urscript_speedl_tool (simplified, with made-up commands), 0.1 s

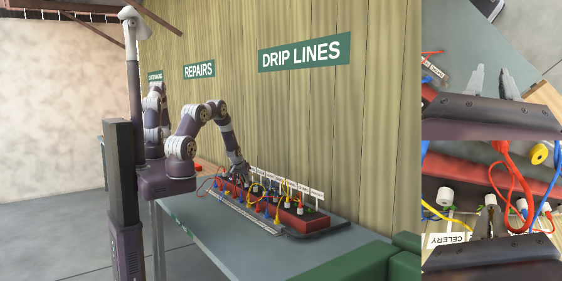R 176 515 1685, 32 82 47, -82 -1 57, 11. L -289 448 1866, -1 98 -21, -85 10 52, 32. Base. Camera 636, -1 17 99, 100 4 0

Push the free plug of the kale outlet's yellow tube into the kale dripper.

right: speedl(in_tool([0.022, -0.001, 0.020, 0.02, 0.05, -0.01]), a=5)
right: rq_move(255)
left: speedl(in_tool([0.005, 0.000, -0.001, 0.00, 0.00, 0.00]), a=5)
left: rq_move(167)
set_base([0.000, 0.000, 0.00])
